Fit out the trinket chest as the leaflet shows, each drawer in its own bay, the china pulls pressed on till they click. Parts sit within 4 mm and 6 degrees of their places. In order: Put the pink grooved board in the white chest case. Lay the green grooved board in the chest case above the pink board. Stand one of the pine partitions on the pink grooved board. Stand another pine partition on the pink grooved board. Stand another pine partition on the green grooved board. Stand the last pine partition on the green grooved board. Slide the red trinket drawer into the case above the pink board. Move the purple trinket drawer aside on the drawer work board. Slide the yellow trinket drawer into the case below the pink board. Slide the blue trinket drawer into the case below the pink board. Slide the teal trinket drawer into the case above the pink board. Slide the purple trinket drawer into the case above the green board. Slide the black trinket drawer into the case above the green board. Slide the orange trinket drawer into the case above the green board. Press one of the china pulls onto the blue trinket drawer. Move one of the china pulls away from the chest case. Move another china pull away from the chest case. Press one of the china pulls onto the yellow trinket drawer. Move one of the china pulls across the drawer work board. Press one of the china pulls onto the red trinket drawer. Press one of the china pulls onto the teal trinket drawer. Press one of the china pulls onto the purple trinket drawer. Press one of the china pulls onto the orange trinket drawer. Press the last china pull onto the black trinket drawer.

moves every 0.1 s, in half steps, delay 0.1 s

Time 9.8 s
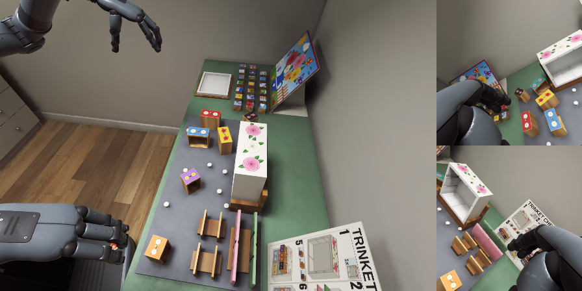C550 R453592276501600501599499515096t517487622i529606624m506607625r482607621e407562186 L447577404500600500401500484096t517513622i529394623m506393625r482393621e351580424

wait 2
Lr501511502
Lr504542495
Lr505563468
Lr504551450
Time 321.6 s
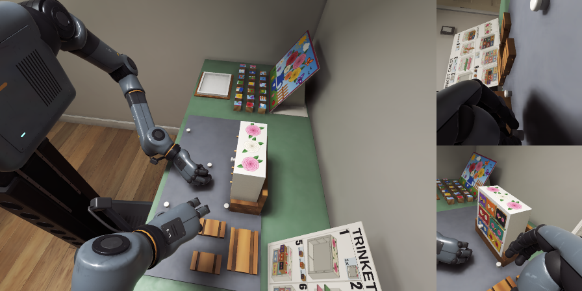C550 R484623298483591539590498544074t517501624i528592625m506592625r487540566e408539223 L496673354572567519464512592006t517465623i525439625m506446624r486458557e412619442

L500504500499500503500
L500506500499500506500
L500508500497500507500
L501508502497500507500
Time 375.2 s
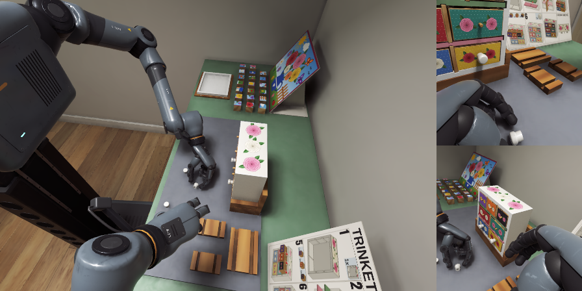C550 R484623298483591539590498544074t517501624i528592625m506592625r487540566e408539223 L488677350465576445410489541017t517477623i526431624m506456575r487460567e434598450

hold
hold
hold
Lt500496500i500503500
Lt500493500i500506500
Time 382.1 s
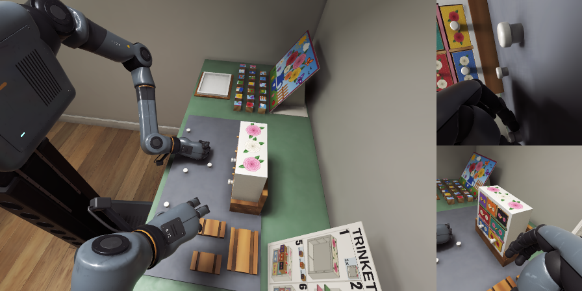C550 R484623298483591539590498544074t517501624i528592625m506592625r487540566e408539223 L494676391546551572415504552008t517473624i524443624m506455565r487457559e428609445

Lt501509499i502484500m500501505r500502504
Lt500506499i502483500m500500506r500501505
Lt499501500i501485500m500500505r500501505
Li501490500m500500505r500501504
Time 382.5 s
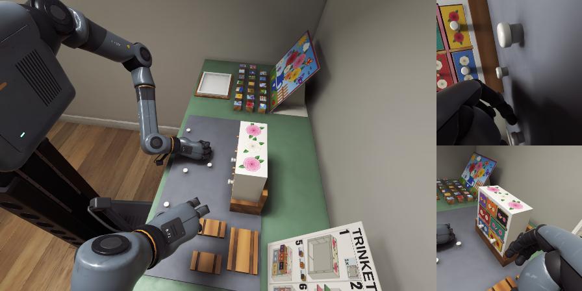C550 R484623298483591539590498544074t517501624i528592625m506592625r487540566e408539223 L494676391546551572415504552021t517480623i526429624m506455571r487459564e428609445

L500496500t500498500i501493501m500501503
L500486500
L500474500501500502500i500502501m500500501r500500501
L500464500i499507500
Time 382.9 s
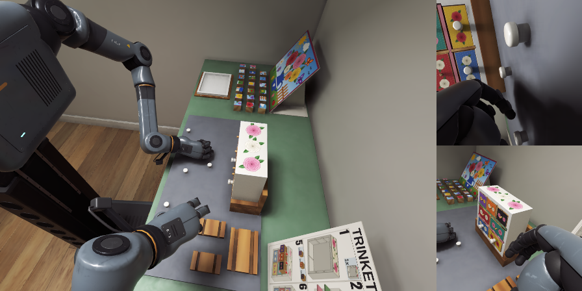C550 R484623298483591539590498544074t517501624i528592625m506592625r487540566e408539223 L494673391546552572415504552022t517478623i526422625m506456574r487460566e428608446

L500460500i499507500
L500462500
L500472500
L500482500
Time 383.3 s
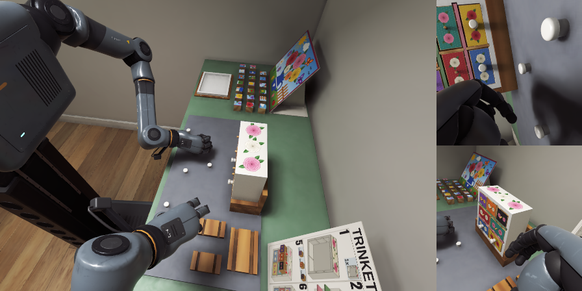C550 R484623298483591539590498544074t517501624i528592625m506592625r487540566e408539223 L494665391546552572415503552019t517478623i526429625m506456575r487460567e428605448

L500490500
hold
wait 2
Lt500501501i500499501m500500501
Lt500508501i501490502m500499511
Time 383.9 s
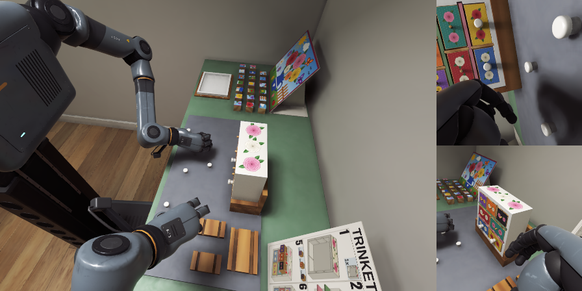C550 R484623298483591539590498544074t517501624i528592625m506592625r487540566e408539223 L494664391546552572415503552019t517478623i526429625m506456575r487460567e428605449

Lt500520502i502477502m500485534
Lt500528499i503473499m500463545
Lt500526497i502477496m500443535
Li501486496m500457515
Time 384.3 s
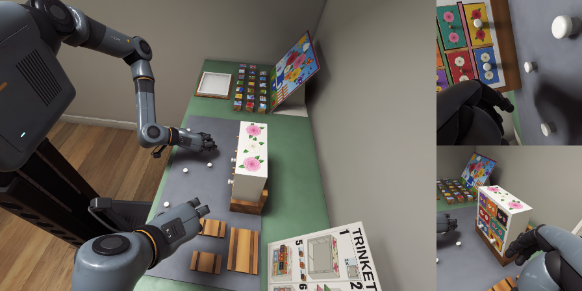C550 R484623298483591539590498544074t517501624i528592625m506592625r487540566e408539223 L494664391546552572415503552078t517505624i528401625m506421623r487460567e428605449

Lm500474501
Lm500488499
hold
L501494502493502504500t500496501i499510501m500508500
